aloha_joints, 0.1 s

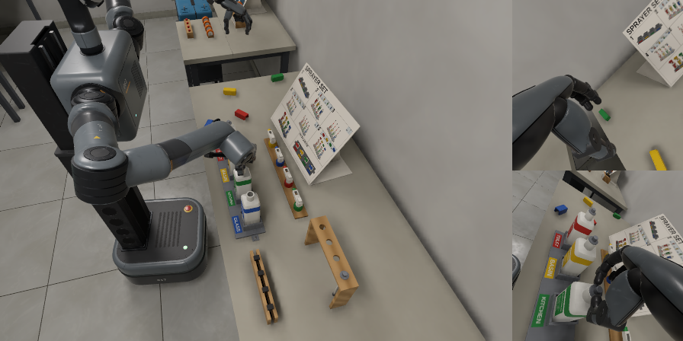R joints 85 92 -97 130 115 -35 -38, 459 -185 930, 0 0 -100, 26 97 0, 8, tips 18 28 108, 25 61 110, 6 44 63, -14 43 57. L joints 70 128 -74 125 101 -44 18, 473 472 1081, 0 0 -100, -100 0 0, 68, tips 17 -4 124, 27 -89 125, 6 -89 125, -13 -41 66. Torso joints 645. Base. Camera 450 -871 1720, 5 64 -76, 100 -8 0
[1.222, 2.241, -1.291, 2.189, 1.757, -0.767, 0.307, 0.71, 0.017, -0.004, 0.124, 0.027, -0.089, 0.125, 0.006, -0.089, 0.125, -0.013, -0.041, 0.066, 1.478, 1.613, -1.685, 2.266, 2.008, -0.618, -0.657, 0.09, 0.018, 0.028, 0.108, 0.025, 0.061, 0.110, 0.006, 0.044, 0.063, -0.014, 0.043, 0.057, 0.645, 0.000, 0.000, 0.000]

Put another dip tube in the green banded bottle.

[1.222, 2.241, -1.291, 2.189, 1.757, -0.767, 0.307, 0.71, 0.017, -0.004, 0.124, 0.028, -0.089, 0.125, 0.006, -0.089, 0.125, -0.013, -0.041, 0.066, 1.479, 1.614, -1.684, 2.267, 2.009, -0.619, -0.656, 0.00, 0.018, 0.029, 0.107, 0.025, 0.059, 0.109, 0.006, 0.045, 0.063, -0.013, 0.043, 0.057, 0.645, 0.000, 0.000, 0.000]
